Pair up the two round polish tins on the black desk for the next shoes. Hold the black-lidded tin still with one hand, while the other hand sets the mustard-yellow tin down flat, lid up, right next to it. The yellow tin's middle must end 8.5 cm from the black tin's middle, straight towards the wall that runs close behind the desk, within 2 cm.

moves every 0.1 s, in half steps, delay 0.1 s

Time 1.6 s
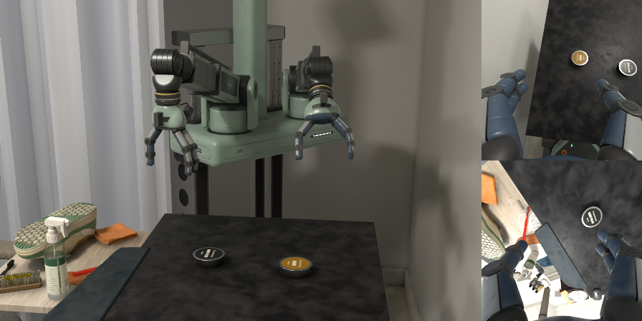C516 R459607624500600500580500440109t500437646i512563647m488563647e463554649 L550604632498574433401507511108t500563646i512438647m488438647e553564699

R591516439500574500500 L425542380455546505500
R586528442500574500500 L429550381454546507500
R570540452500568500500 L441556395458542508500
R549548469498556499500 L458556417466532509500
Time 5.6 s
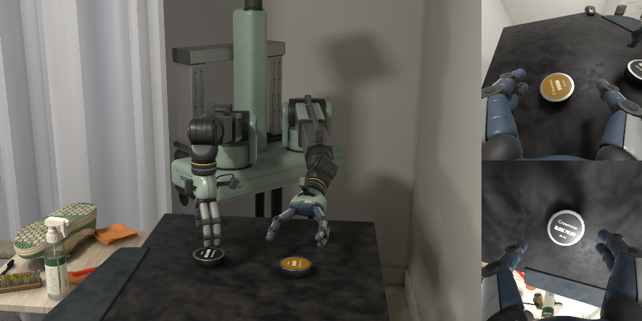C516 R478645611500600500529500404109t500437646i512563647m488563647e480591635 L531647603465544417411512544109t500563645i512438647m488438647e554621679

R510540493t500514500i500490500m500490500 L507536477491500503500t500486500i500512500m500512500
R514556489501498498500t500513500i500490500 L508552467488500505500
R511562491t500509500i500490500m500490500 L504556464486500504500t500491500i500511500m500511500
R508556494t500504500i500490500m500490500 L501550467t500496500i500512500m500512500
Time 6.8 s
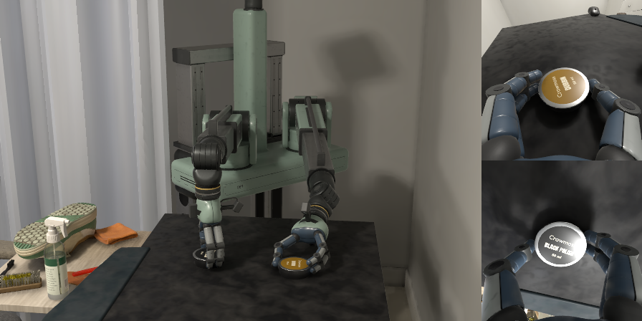C516 R480660609500600500529500404073t500451646i512541647m488542647e482603634 L531659594463536414411513543070t500549646i512463646m488459646e554635672

Rt500513499i500490499m500490499 Lt500487499i500507499m500513499
Rm500489499 Li500506500
Lm500514499
R500502500
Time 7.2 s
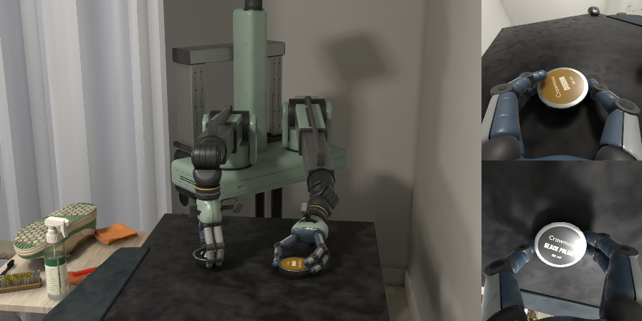C516 R480660609500600500529500404071t500453645i512540646m488541646e482603634 L531659594463536414411513543065t500546645i512471645m488458646e554635672

hold
R501504498
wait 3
L498488501500504500500
L490472505500510500500
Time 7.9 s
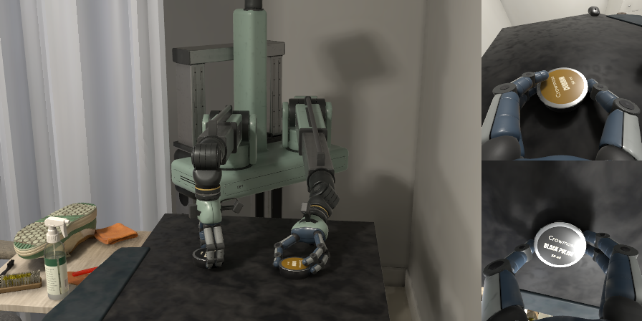C516 R480660609500600500529500404070t500452645i512540646m488540646e482603634 L531659594463536414411513543064t500546645i512472646m488458647e554635672

L471456514500518500500
L449450525500526500500
L430458534500530500500
L415474540500534500500t500488499i500502499m500517498
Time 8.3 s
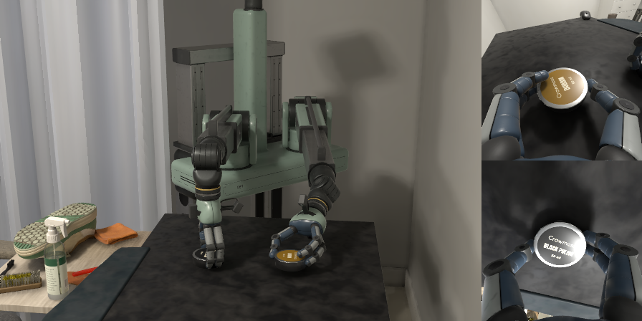C516 R480660609500600500529500404070t500452645i512539646m488540646e482603634 L527653596457536417415513550063t500546645i512472646m488458647e554630672

L409492540500534500500
L409508540500532500500
L421520533499526502500
L436526527499518502500
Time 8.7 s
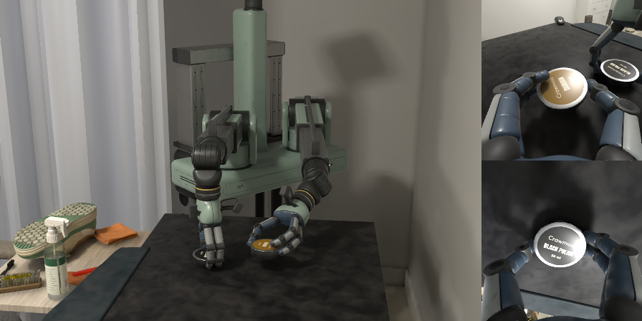C516 R480660609500600500529500404070t500452645i512539646m488540646e482603634 L513650603442536427425513565062t500545645i512474645m488458647e550628673

L451528519
L465528513500506500500
L481522507
hold
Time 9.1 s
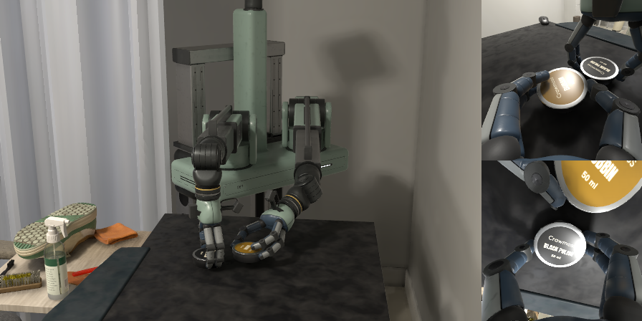C516 R480660609500600500529500404070t500452645i512539646m488540646e482603634 L504655607436536432431513571062t500545645i512474645m488458647e545632674

hold
hold
hold
L498508499
L498514499
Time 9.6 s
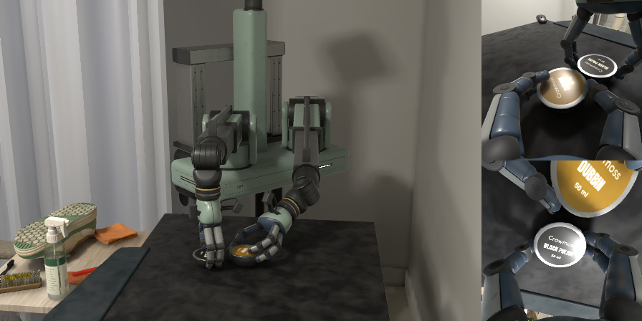C516 R480660609500600500529500404070t500452645i512539646m488540646e482603634 L502656607436536432431512572062t500545645i512474645m488458647e544633674

L496518499
L498516499
L499512502
hold
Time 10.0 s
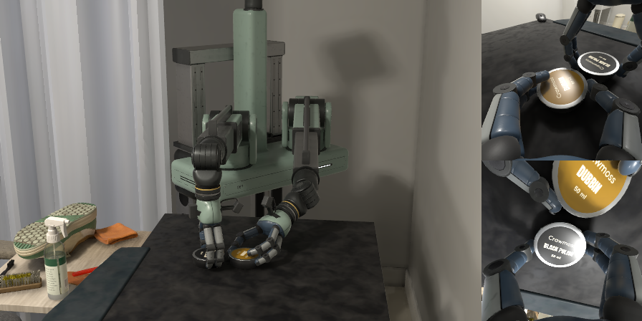C516 R480660609500600500529500404070t500452645i512539646m488540646e482603634 L502658607436536432431512572062t500545645i512474645m488458647e544635673

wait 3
L500502500
Lt500494500m500509499
Lt500500501m500500501
L501500502t500502500i500498500m500498500
L503496503t500504500i500495500m500496500
Lt500510499i500483501m500490499
Lt500512500i500476502m500487500
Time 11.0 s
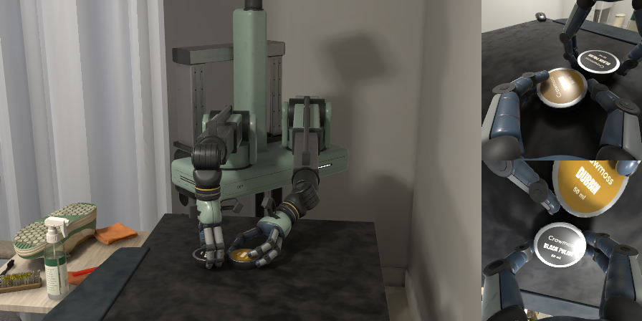C516 R480660609500600500529500404070t500452645i512539646m488540646e482603634 L502659607436536432431512572067t500548645i512472645m488455647e544635674

Lt500506500i500478501m500493500
Lt500500501m500498500
Lt500497500i500494500
Lt500498500
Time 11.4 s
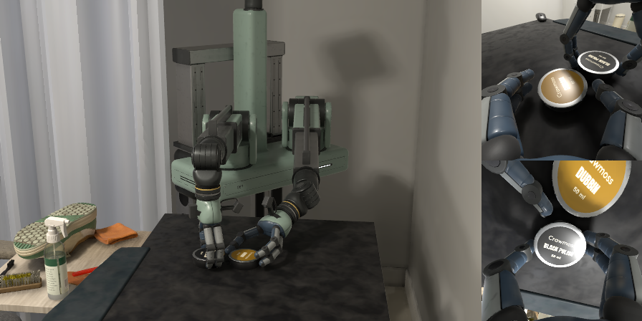C516 R480660609500600500529500404070t500452645i512539646m488540646e482603634 L502658607436536432431512572092t500557645i512449646m488445647e544635674

Rt500509500i500494500m500493500 L501500502
Rt500503500i500498500m500498500 L504492507
Rt500499500i500501500m500501500 L511480514
Rt500497500i500503500m500503500 L520466523
R499496502t500495500i500505500m500505500 L528456531
